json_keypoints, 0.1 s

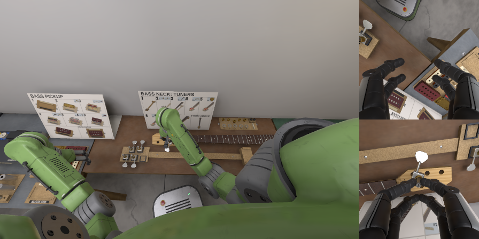R 415 -52 119, 15 0 -99, 38 92 5, 4, tips 18 -11 145, 18 9 145, -18 5 146, -18 -5 146. L 386 412 133, 0 0 -100, -39 92 0, 57, tips 18 37 146, 18 -37 146, -18 -36 146, -18 37 146. Base. Head -16 57. Camera 100 -18 788, 52 -15 -84, -28 -96 0
{"right": {"points": [397.6, -51.8, 238.2, 410.4, -63.5, 118.8, 419.8, -40.9, 120.1], "thumb": [18.4, -10.9, 145.3], "index": [18.4, 9.5, 145.2], "middle": [-18.4, 4.6, 145.8], "ring": [-18.4, -5.3, 145.7]}, "left": {"points": [385.8, 412.3, 253.0, 370.7, 447.9, 133.0, 400.7, 376.5, 133.0], "thumb": [18.3, 36.5, 146.4], "index": [18.4, -36.9, 146.4], "middle": [-18.4, -36.2, 146.0], "ring": [-18.4, 36.6, 145.9]}, "base": [0.0, 0.0, 0.000], "head": [-0.279, 0.995]}

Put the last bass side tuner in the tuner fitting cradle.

{"right": {"points": [387.5, 9.9, 234.5, 403.8, 4.2, 115.3, 408.4, 23.7, 116.7], "thumb": [18.4, 6.5, 136.4], "index": [18.4, -15.5, 131.4], "middle": [-18.4, -23.2, 128.9], "ring": [-18.4, 21.8, 129.4]}, "left": {"points": [385.8, 412.2, 253.0, 370.7, 448.0, 133.0, 400.8, 376.3, 133.1], "thumb": [18.3, 36.7, 146.4], "index": [18.4, -37.3, 146.4], "middle": [-18.4, -36.5, 146.1], "ring": [-18.4, 36.9, 146.0]}, "base": [0.1, 0.0, 0.000]}
